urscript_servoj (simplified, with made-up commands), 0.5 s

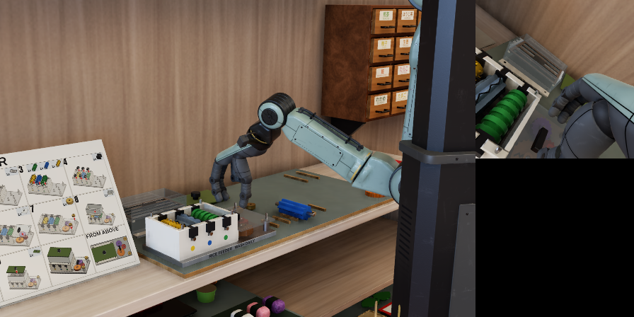R joints -56 -4 122 -14 -84 20, 356 357 109, 0 0 -100, 83 55 0, 54, tips 19 20 149, 31 93 150, 8 93 150, -13 48 79. Torso joints 701. Base. Camera -1117 628 579, 95 -18 -24, -19 -98 1
servoj([-0.9783, -0.0647, 2.1380, -0.2356, -1.4675, 0.3440])
rq_move(136)
set_thumb([0.019, 0.020, 0.149])
set_index([0.031, 0.093, 0.150])
set_middle([0.008, 0.093, 0.150])
set_ring([-0.013, 0.048, 0.079])
set_torso([0.701])
set_base([0.000, 0.000, 0.0000])

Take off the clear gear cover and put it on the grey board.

servoj([-0.9856, -0.0680, 2.1317, -0.2417, -1.4646, 0.3582])
set_thumb([0.020, 0.020, 0.149])
set_base([0.000, 0.000, -0.0001])
